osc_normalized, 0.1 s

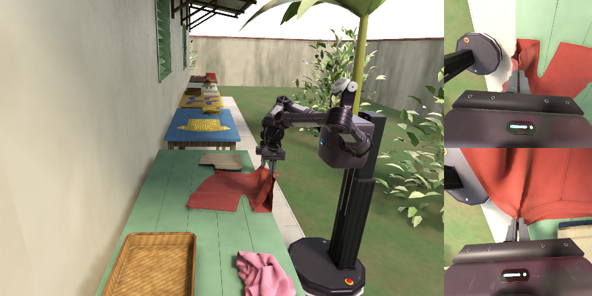R 440 -199 894, 0 0 -100, 100 -8 0, 4. L 482 165 1015, 0 0 -100, 100 -8 0, 3. Base. Camera 849 1456 1625, -7 -93 -35, -100 7 3

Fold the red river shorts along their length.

[-0.004, 0.002, 0.002, 0.000, 0.000, 0.000, 1.00, -0.006, 0.001, 0.004, 0.000, 0.000, 0.000, 0.89, 0.034, -0.006, 0.000]
